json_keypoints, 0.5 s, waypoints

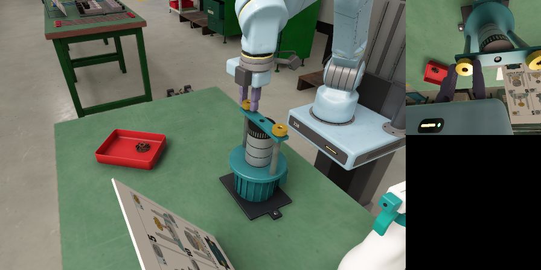R 576 183 1059, -1 0 -100, -11 99 0, 27. Camera 901 626 1364, -33 -74 -58, -90 43 -2
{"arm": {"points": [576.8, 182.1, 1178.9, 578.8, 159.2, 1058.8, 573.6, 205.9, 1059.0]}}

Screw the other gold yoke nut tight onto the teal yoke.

{"arm": {"points": [590.9, 175.8, 1178.8, 581.7, 170.2, 1058.9, 598.8, 180.6, 1058.7]}}
